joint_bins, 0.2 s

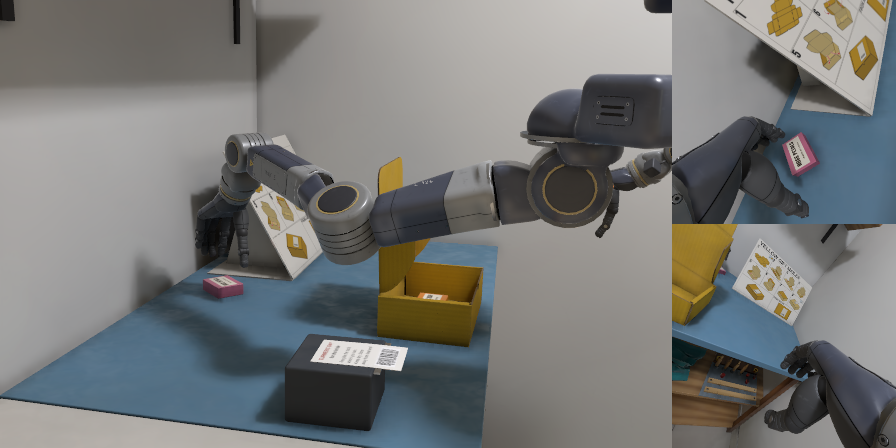R joints 81 45 -61 131 65 -81 -2, 416 -219 954, 28 14 -95, 84 44 31, 63, tips 15 8 124, 21 85 126, 4 86 125, -12 86 122, -27 88 110. L joints 45 79 -60 44 61 -65 -2, 682 440 905, -1 0 -100, -100 -8 1, 95, tips 15 9 124, 21 -101 126, 4 -102 125, -13 -103 122, -27 -98 105. Torso joints 493. Base. Camera -560 939 1253, 84 -50 -21, -51 -86 1

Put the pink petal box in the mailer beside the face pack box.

128 128 128 128 128 128 128 168 128 128 128 128 128 128 128 128 128 128 128 128 128 128 128 101 136 131 78 137 144 106 254 128 128 128 128 128 128 128 128 128 128 128 128 128 128 128 128 128 128 128
